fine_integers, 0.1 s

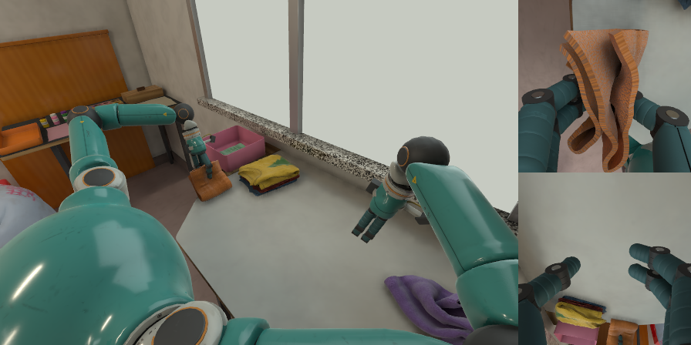R 558 -208 134, 10 32 -94, -98 -15 -15, 49, tips 0 -34 145, 12 33 147, -12 33 147. L 435 358 62, 0 -36 -93, 0 -93 36, 7, tips 0 12 144, 12 -11 146, -12 -12 146. Base. Camera 105 -405 598, 50 66 -56, 77 -64 -8
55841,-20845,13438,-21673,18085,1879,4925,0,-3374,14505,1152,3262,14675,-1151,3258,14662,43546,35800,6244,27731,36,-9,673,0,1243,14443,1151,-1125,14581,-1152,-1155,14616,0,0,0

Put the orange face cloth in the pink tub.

55826,-20848,13437,-21672,18083,1880,4971,0,-3400,14508,1151,3214,14679,-1151,3210,14666,43609,35151,7420,28434,41,-27,0,0,367,14029,1151,-345,14283,-1151,-425,14358,1,-8,1
